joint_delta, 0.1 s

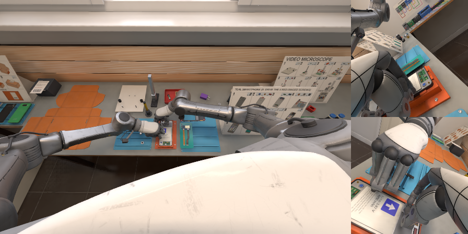R joints 26 36 -55 108 60 -53 -13, 477 -52 34, -15 10 -98, 32 95 5, 0, tips 18 40 123, 19 63 124, 7 48 68, -11 46 60. L joints 48 37 -93 86 -45 31 79, 404 -20 37, -11 -29 -95, 30 90 -31, 0, tips 23 -48 87, 19 -51 134, 6 -47 80, -11 -44 71. Torso joints 825. Base. Head -18 60. Camera 117 -20 744, 47 -16 -87, -31 -95 0

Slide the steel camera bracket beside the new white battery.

R502502502504501497504500t501507498i501493497m500500500r500500500 L496495498491498497496500t500500500i499499500m500500500r500500500 B500500500 E501500
